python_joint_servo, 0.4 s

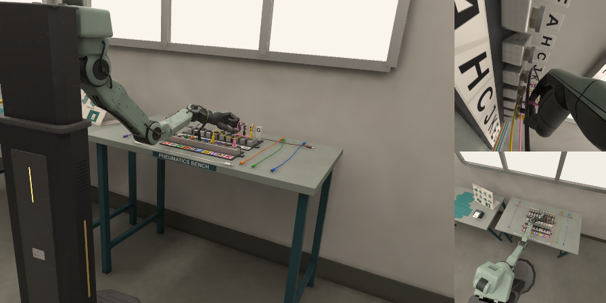R joints 8 42 59 -65 -52 -5, 831 -303 928, -4 -93 -38, 99 -10 14, 0, tips 21 43 128, 24 68 130, 8 52 81, -13 49 72. Torso joints 549. Base. Camera -906 -833 1400, 90 31 -31, 34 -94 7
arm.servo_j([0.134, 0.729, 1.035, -1.127, -0.913, -0.079])
arm.gripper.move(0.000)
arm.move_thumb(0.021, 0.043, 0.128)
arm.move_index(0.024, 0.068, 0.130)
arm.move_middle(0.008, 0.052, 0.081)
arm.move_ring(-0.013, 0.049, 0.072)
torso.move(0.549)
base.move(0.000, 0.000, 0.000)

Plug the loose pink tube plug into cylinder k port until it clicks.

arm.servo_j([0.134, 0.728, 1.032, -1.130, -0.912, -0.079])
arm.gripper.move(0.008)
arm.move_thumb(0.023, 0.037, 0.129)
arm.move_index(0.023, 0.076, 0.130)
arm.move_middle(0.008, 0.053, 0.088)
arm.move_ring(-0.013, 0.049, 0.079)
